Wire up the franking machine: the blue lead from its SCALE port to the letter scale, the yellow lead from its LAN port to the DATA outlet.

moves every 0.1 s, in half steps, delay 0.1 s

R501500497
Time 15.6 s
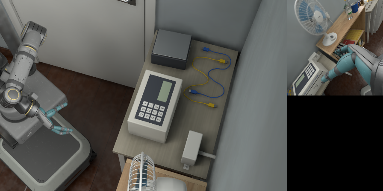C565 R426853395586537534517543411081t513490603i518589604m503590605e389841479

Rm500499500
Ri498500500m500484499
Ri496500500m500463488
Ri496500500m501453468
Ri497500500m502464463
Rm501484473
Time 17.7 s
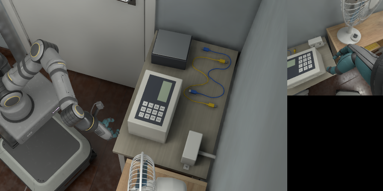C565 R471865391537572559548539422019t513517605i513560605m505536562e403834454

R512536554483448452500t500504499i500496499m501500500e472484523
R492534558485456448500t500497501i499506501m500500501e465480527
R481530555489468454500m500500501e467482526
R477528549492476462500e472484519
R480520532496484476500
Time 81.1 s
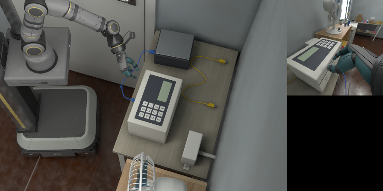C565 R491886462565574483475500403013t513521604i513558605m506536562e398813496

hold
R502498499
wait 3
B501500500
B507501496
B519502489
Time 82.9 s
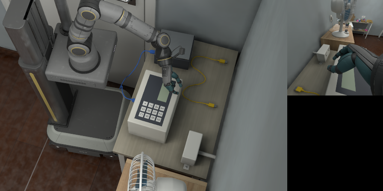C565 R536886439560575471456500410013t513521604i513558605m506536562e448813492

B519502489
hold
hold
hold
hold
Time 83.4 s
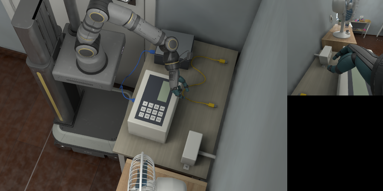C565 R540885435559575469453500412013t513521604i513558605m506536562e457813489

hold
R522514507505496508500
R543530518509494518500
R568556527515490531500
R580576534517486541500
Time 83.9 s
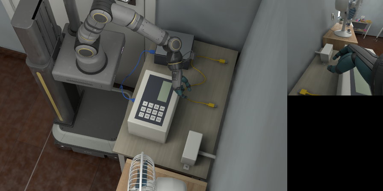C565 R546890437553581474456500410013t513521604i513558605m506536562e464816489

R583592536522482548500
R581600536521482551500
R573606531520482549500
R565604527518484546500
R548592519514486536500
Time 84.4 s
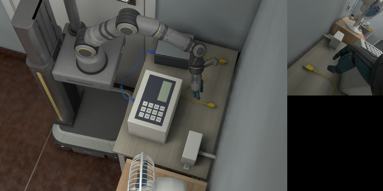C565 R562912446521597492467500405013t513521604i513558605m506536562e487834484

R531572511509490525500
R513544506
hold
hold
hold
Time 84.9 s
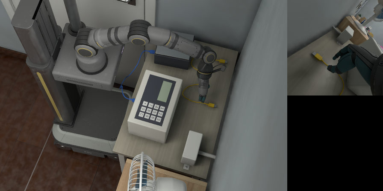C565 R565922447510599497472500404013t513521604i513558605m506536562e494844483

hold
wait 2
R512510492500502500500
R525520486500504500500
R535530480
R536532479500504500500
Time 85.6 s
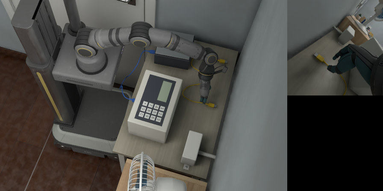C565 R568924446510599497470500405013t513521604i513558605m506536562e495847482

R530532483
R523528487500502500500
R514526493
R508522495
R505514497
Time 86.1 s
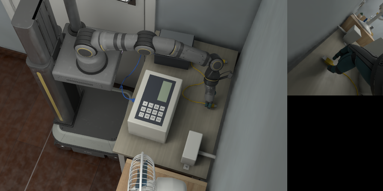C565 R574931443510599497468500405013t513521604i513558605m506536562e500861481

hold
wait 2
Rt500502500i500498500
Rt500504500i500496500
Ri500496500
Rt499503500i500495500
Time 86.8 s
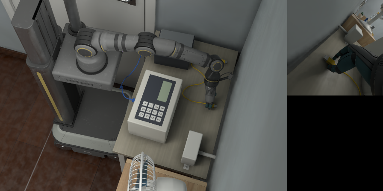C565 R574932443510599497469500405009t513524604i513555605m506536562e501863481

Rt499503500i500495500
Rt499503500i500495500
Rt500499500i500498500
Rt501510497i502490496m500501499
Rt503520492i504480491m500500498
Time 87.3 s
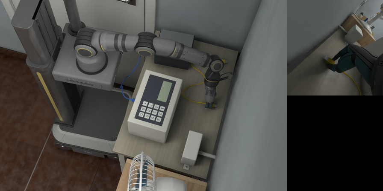C565 R574932443510599497469500405005t513526604i513551605m506536562e501863481

Rt503528487i505474486m500500497
Ri504475487
Rt504526488m500500497
hold
Rm500500497
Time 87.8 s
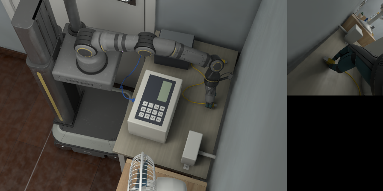C565 R574932443510599497469500405003t512528604i513550605m506536557e501863481

hold
hold
R491478497t505526488m500500498
R478454493
R460436486
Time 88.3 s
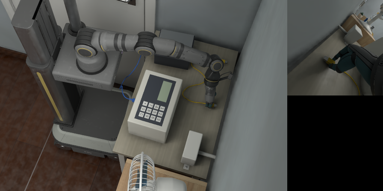C565 R573929442510599497469500405003t512528604i513550605m506536554e500859480

R444436477501502502500m500501498
R425446463501504502500e454406492
R412458450501506502500
R406468440499506503500
R406474433501508504500
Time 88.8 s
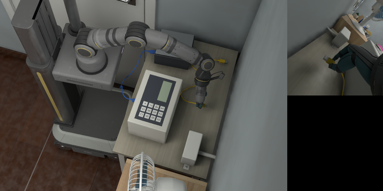C565 R559919436510599497467500406004t513528604i513550605m506537553e492842479

R416482426501508504500
R423488419502508503500
R434494414501506502500
R445498412501506502500
R455502410
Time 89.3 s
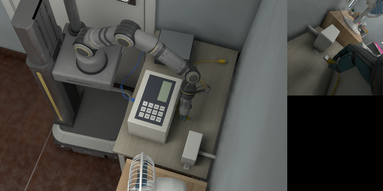C565 R541916417508600497461500408004t514527604i513550605m506537553e482832472

R462504410
R468506411
R472506413
R478506419
R481508427e503522472
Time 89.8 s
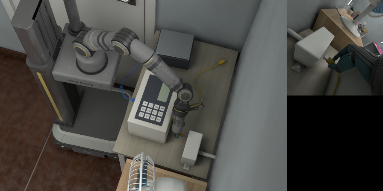C565 R534917400507600497460500408004t514527604i513550605m506537553e480834466

R485508441
R490508452
R493508459
R495508463
R496506476
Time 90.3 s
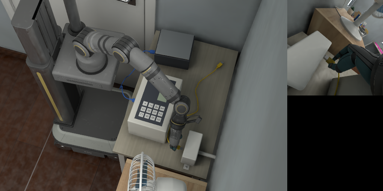C565 R531919387507600497460500408004t514527604i513550605m506537553e481839459

hold
hold
hold
hold
hold
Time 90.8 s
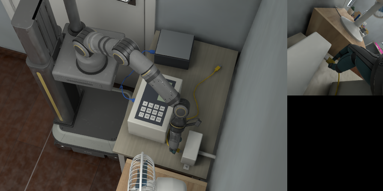C565 R531919385507600497460500408004t514527604i513550605m506537553e481840458

hold
hold
hold
hold
hold
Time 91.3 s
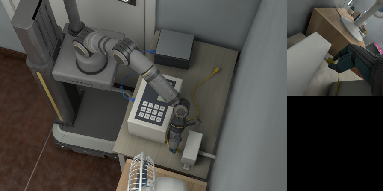C565 R531919385507600497460500408004t514527604i513550605m506537553e481840458

hold
hold
Rt501527488
hold
hold
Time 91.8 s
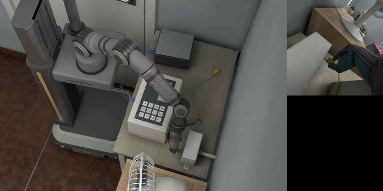C565 R531919385507600497460500408004t513528604i513550605m506537553e481840458

hold
hold
hold
hold
hold
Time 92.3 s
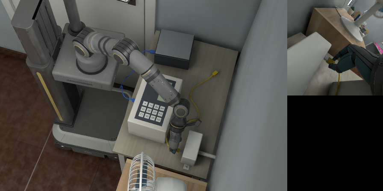C565 R531919385507600497460500408004t513528604i513550605m506537553e481840458

hold
hold
hold
hold
hold
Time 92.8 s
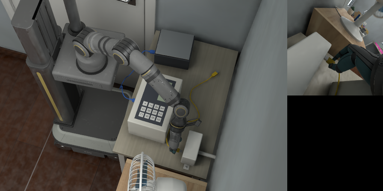C565 R531919385507600497460500408004t513528604i513550605m506537553e481840458

R500500500
R501506502497496499500
R502510503494492499500
R504510502494492499500
R506506501
hold
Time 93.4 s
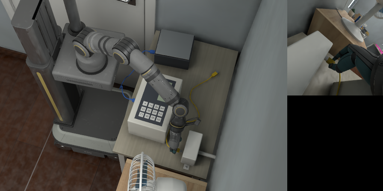C565 R531921386508600495463498407004t513528604i513550605m506537553e481840459

R506502498
R506500498
R508500497
R509500499
R507500500499500498500
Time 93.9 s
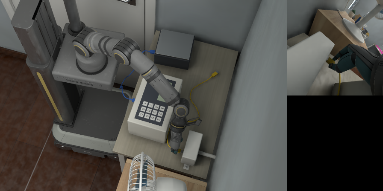C565 R532921385508600495464498407004t513528604i513550605m506537553e481841459

R509500499498500497500
R509498499497500495500
hold
hold
hold
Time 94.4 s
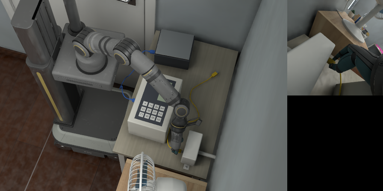C565 R533921385510599493463497407003t512528604i513550605m506537553e482841459

hold
hold
Rt505526488
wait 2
R510500501501500497500t507536478i508465477
R512500500499500496500t508540474i510462472
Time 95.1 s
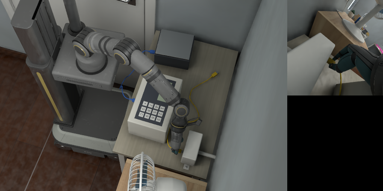C565 R533921385510599493463497407003t512528604i513550605m506537553e482841459

R514500500498500494500t508541472i510460470
R513500498
R513500498t508540473
R512500500499498498500t508538476i510460472
Rt509536477i510459471
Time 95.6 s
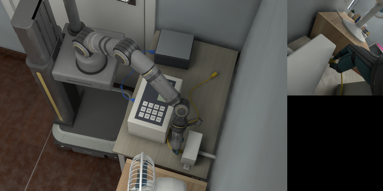C565 R534921385512599492463497407001t511531603i513552605m506537553e482841459

hold
Rt509535478i510460473
hold
Rt509534479
hold
Ri510460474
hold
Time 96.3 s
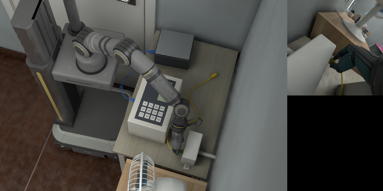C565 R534921385512599492463497407001t511531603i513552605m506537553e482841459

hold
R515498497499498496500t509533480
R519498497498498494500t509533481i510461475
R522498497498498489500
R525498498
R523500499497498492500t511532482i509462476
R522500500t512531482i508463478
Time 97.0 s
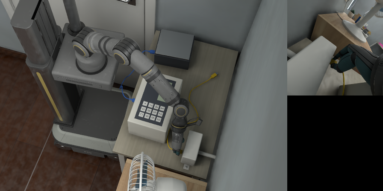C565 R536921384516598491463498407001t507531602i513552605m506537553e482841459

Rt510531483
Ri508464479
Rt509530484
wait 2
R518498502501500497500t510528485i507465480
R521498503499502496500i507466481
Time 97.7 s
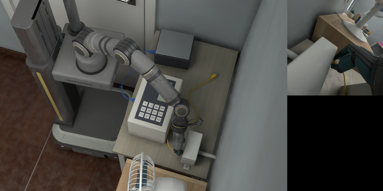C565 R536921384517598490462497407001t506531602i513552605m506537553e482841459

R521498503499502496500
Rt511528485i507465480
hold
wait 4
R507500500t507515495i503481493
R499500498t501500500i500499500
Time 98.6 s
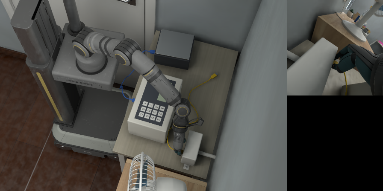C565 R537921384518598490460498408001t505532602i513553606m506537553e483842459

R493500497t500499500i500501500
R492500498t500499500i500501500
R487500502503498505500t500499500i500501500
R483500504505496508500t500498500i500502500
R482500505508494512500t503494501i500504500m500499504
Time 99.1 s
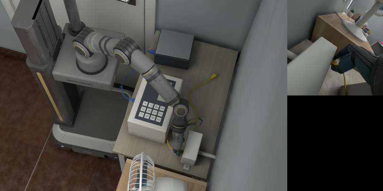C565 R536921384518598491462498408005t504529603i512555606m506537553e482840459

R482500505508494512500t507493501i500502499m500500505
R488500503507496510500t507495501i500500499m499500506
Rt505498501m499500505
Ri500499500m500500502
R500500500m500500502
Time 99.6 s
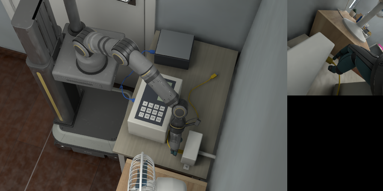C565 R532921385511599496465500406012t512522604i513557605m505537560e480840458

Rm500500502
hold
R500500500m500500502
hold
Rt501500500
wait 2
Rt500505500i500495500
R502500499
Ri500495500
Rt500504500i501495500
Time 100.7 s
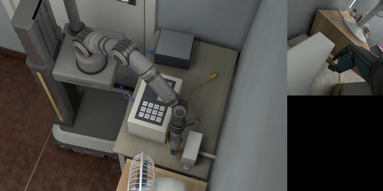C565 R533921385511599496465500407006t513526604i513553606m505536562e480840458

Rt500504500i500500499
Rt501507498i502491497
Rt503524489i505475488m500500498
Rt505537477i508463476m500500497
Rt508541470i510460468
R507496500499500498500t508539470i510462467m500500497
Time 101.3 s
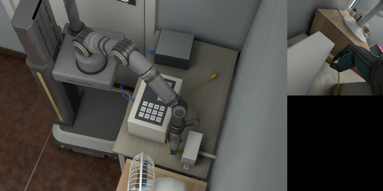C565 R532922385511599496464500407000t512533602i514546603m505537561e480840458

R512498500499500496500
R517502501498502494500t509534473i510464469m500500497
R523502502497502492500t509534472i510463468
R527502501496502491500t509533474i510463469m500500497
R528504499t508530477i509464471
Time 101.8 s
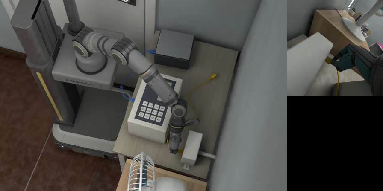C565 R532921385513599494462500407000t510541600i514545604m505537557e480840458

Rt508526482i509465475m500500498
Rt507521487i507468479m500501498
Rt506517490i506471483
Rt505514493i505476486
Rt505509496i504480490
Rt504505498i503485493m500500501
Rt504501500i502490496
Rt504496502i501495498m500499502
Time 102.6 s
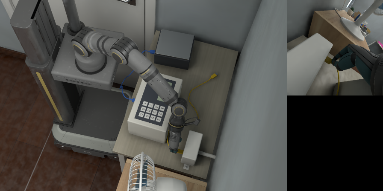C565 R532920385514599493461500408000t510540600i514546604m505538554e481840458

Rt503495502i501496499m500499503
Rm500499503
Rt502498501m500500503
R522504497501494497500
R515504497503494501500m500500502
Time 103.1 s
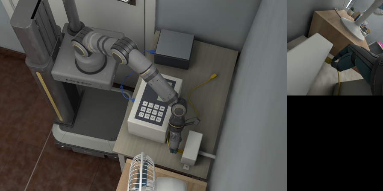C565 R532920385514599494461500408000t511537602i514547605m506537558e481840458

R509504496502494503500
R503504498503494505500
R502504499503494508500
R498504501503496508500
hold
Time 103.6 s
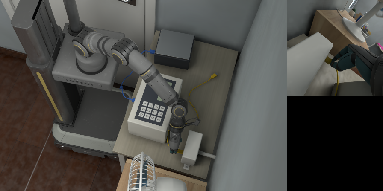C565 R532920385510599496464500407000t512536602i514545604m506537559e480840458

R500504500502500503500
hold
hold
Ri500497499
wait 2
R499484503t500499500i500498499
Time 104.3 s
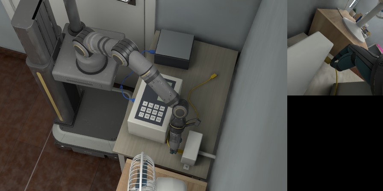C565 R532921385509600497464500407000t513535602i514545604m506537559e480840457

R503460508t500494501i499504500m500500502
R511430521t500488502i499511501e489470524
R522410538t500487502i499513502e490464533
R537410564t500491501m500500502
R549422585
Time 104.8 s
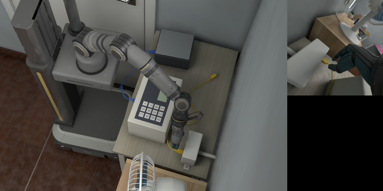C565 R535907391509600497464500407011t513523604i513556606m506537562e478834462

R557444601498500497500
R561462608497500492500
R561480615496496486500
R560492616495492482500
R559502619493484478500
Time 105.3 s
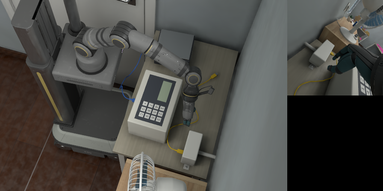C565 R548898415516599494466500406013t513521604i513557606m506537563e478829473

R558510617492476474500
R555520617493468471500
R552526616495460470500e484476549
R550532616498454468500
R549536614499450465500
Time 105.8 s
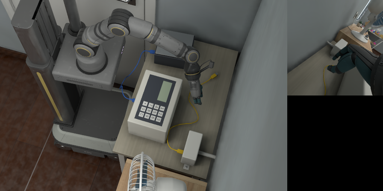C565 R560902438535594495486500401013t513521604i513557606m506537563e476824481

R545540612500446464500
R540544608503444465500
R532544596508446468500
R525544582510452475500
R519544573510454479500
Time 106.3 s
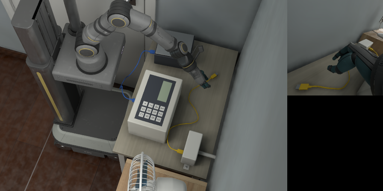C565 R570910462556581515526499403013t513521604i513557606m506537563e476823490

R519548573512452478500
R520548578513448477500
R517542573513456480500
R511532560508468487500
R504518536504484492500
